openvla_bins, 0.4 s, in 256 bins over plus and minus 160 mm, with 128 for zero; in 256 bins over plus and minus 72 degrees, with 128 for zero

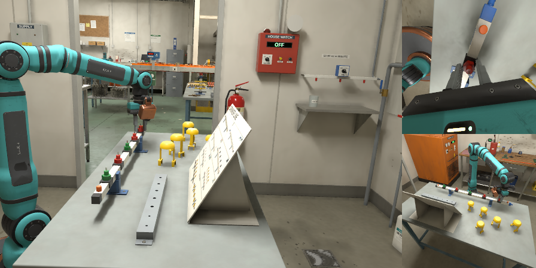R -281 -26 1549, -5 97 24, 84 -9 53, 32. Camera 446, 4 -97 -24

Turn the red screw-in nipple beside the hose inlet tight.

128 128 128 132 46 108 73
